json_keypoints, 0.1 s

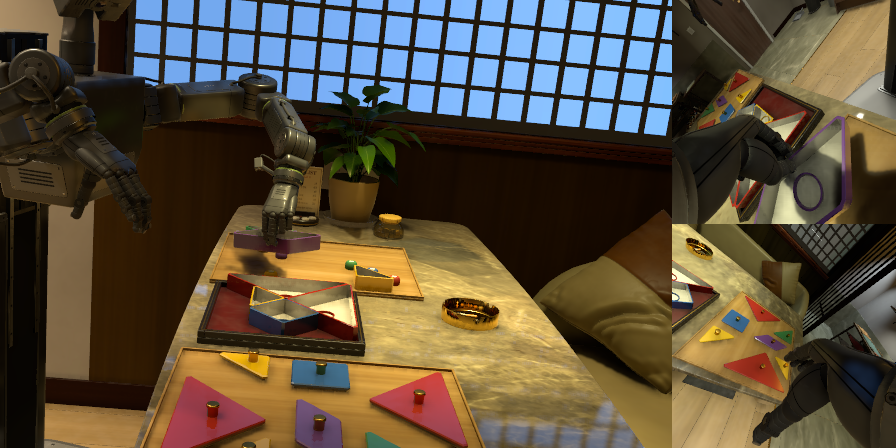R 365 -441 263, 0 0 -100, 100 0 0, 81, tips 13 -10 103, 18 89 104, 3 90 105, -11 90 102, -24 88 86. L 417 153 102, 0 14 -99, -1 99 14, 0, tips 13 -34 104, 19 -43 105, 5 -43 105, -8 -35 47, -18 -35 43. Base. Camera 881 -1416 539, -20 95 -23, 97 23 10
{"right": {"points": [365.4, -441.1, 383.1, 314.8, -440.9, 263.2, 415.4, -440.9, 263.0], "thumb": [12.5, -10.4, 103.3], "index": [17.7, 89.0, 104.3], "middle": [3.3, 89.6, 105.3], "ring": [-10.5, 89.9, 102.2], "little": [-23.7, 87.8, 85.8]}, "left": {"points": [416.2, 136.6, 221.2, 416.6, 162.7, 103.6, 416.7, 142.9, 100.9], "thumb": [13.1, -33.6, 103.7], "index": [19.3, -43.0, 105.0], "middle": [5.1, -42.7, 104.6], "ring": [-8.4, -35.0, 47.4], "little": [-18.3, -34.8, 43.1]}, "base": [0.0, 0.0, 0.000]}

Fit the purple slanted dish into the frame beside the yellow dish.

{"right": {"points": [365.4, -441.4, 383.0, 314.8, -441.0, 263.2, 415.4, -440.9, 262.9]}, "left": {"points": [398.3, 87.3, 222.0, 406.0, 111.6, 104.3, 400.3, 92.6, 101.7], "thumb": [18.9, -71.0, 77.5], "index": [14.3, -21.9, 92.9], "middle": [3.1, -23.0, 91.2], "ring": [-8.5, -35.2, 47.3], "little": [-18.0, -34.9, 43.0]}, "base": [-0.2, 0.1, 0.000]}
